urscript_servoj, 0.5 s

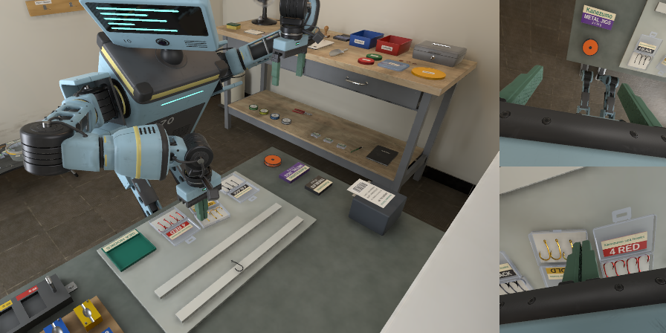R joints 137 43 -108 110 98 -78 67, 491 -193 46, 0 1 -100, -3 -100 -1, 1. L joints 154 45 -80 103 121 -114 66, 429 228 317, 0 0 -100, 0 -100 0, 110. Torso joints 318. Base. Camera 1045 -602 687, -56 60 -57, 72 69 2
servoj([2.3994, 0.7446, -1.8835, 1.9233, 1.7024, -1.3690, 1.1650]) # right
rq_move(252) # right
servoj([2.6813, 0.7925, -1.4030, 1.7990, 2.1032, -1.9908, 1.1565]) # left
rq_move(0) # left
set_torso([0.318])
set_base([0.000, 0.000, 0.0000])

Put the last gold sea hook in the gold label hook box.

servoj([2.3858, 0.7390, -1.8854, 1.9130, 1.6979, -1.3646, 1.1621]) # right
rq_move(255) # right
